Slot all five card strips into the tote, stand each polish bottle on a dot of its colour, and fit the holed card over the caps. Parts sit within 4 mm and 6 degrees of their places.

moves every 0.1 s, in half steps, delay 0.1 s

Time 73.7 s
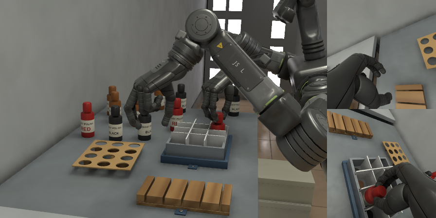C516 R541590541499600496415497447019t515529624i524562625m506563625r490543556l478542551e553546636 L494571464501600500598499522044t515483624i524423626m506423625r490460566l479461559e571572442

Rt502518495i498490497m500491497
R503492502t501506499i499497499m500497499 L502496504
R503478502t500499500i500501500m500501500 L504498518499504502500
R502458504i500501500 L509498539499510502500
R497438508t500499500i500502500m500502500 L517502573500522500500
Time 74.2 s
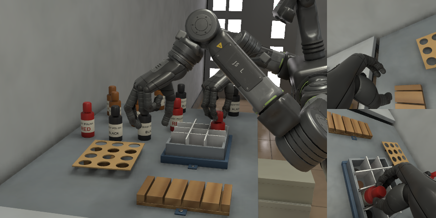C516 R541587542500600496415498447023t515526624i524564626m506564625r490543556l478542551e554545636 L494571467500600500598500519044t515483624i524423626m506423625r490460566l479461559e571572442

R487430518500504500500t500499500i500502500m500502500 L521504605500530500500
R462448544500510500500t500495500i500507500m500506500r500499501l500499501 L524508629500536500500
R435476574500518500500t500490500i500511500m500511500r500498504 L524508642500540500500
R413494598501524498500t500492500r500499503l501498505 L525508645501542498500
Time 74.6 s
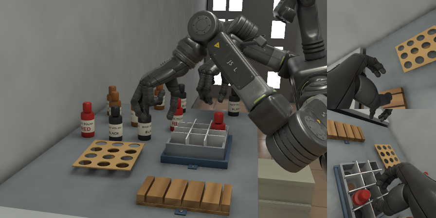C516 R534577548499600496412498452035t515521624i524571626m506571625r490542558l478541552e556542642 L498573489500600499600500498044t515483624i524423626m506423625r490460566l479461559e564574446

R403498610501526498500t500496500r500499506l501499504 L526508646500542500500
R399498612503526500500r500499505 L528508644500542500500e438506549
R399498612502528501500r500499505l500500502 L529506643502540501500e443496550
R399498612502528501500r500500502 L529506643501540498500e438494559
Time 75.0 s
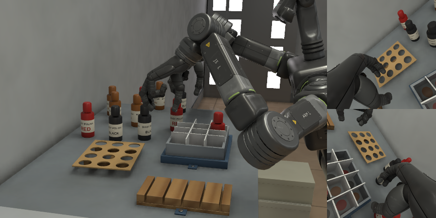C516 R512577571500600497405499470044t515517624i524576626m506576625r490540565l479540556e558545654 L502575520500600499595500468044t515483624i524423626m506423625r490460566l479461559e552576455

R399496615502528501500r500500502l500500502 L528508644501540498500
R399498615503528500500l500500502 L526510646500542500500
R399498612502528501500 L526510643502542501500
R399498612502528501500l500500501 L526508643502542501500
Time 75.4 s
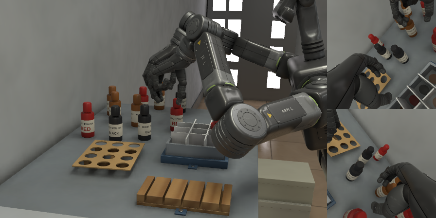C516 R492577592500600498401500488044t515517624i524576626m506576625r490540566l478540558e560548660 L506577547500600499582500443044t515483624i524423626m506423625r490460566l479461559e539576470

R399498612502528501500 L526508643501540498500
R399498615502528501500l501500501 L528508647500540500500
R399498615502528501500 L528508644502540501500
R399498612502528501500 L525508631502538501500
